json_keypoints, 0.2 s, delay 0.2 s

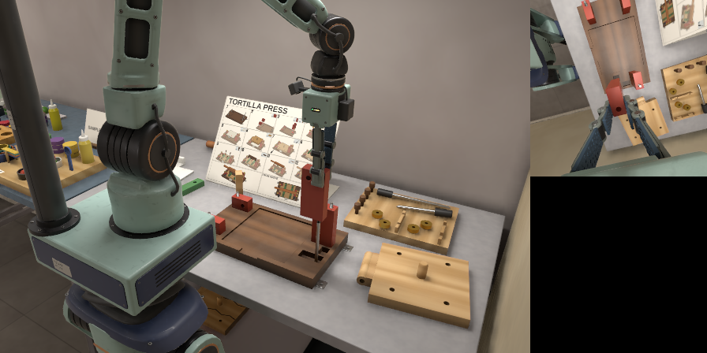R 296 -234 1102, 1 0 -100, 100 1 1, 25. Base. Camera -441 -556 1500, 75 47 -45, 53 -85 0
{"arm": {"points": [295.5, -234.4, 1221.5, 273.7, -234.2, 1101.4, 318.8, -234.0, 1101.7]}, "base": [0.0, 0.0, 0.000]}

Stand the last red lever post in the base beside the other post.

{"arm": {"points": [295.6, -234.2, 1208.2, 286.1, -234.0, 1088.1, 306.1, -233.9, 1088.2]}, "base": [-0.1, -0.1, 0.000]}
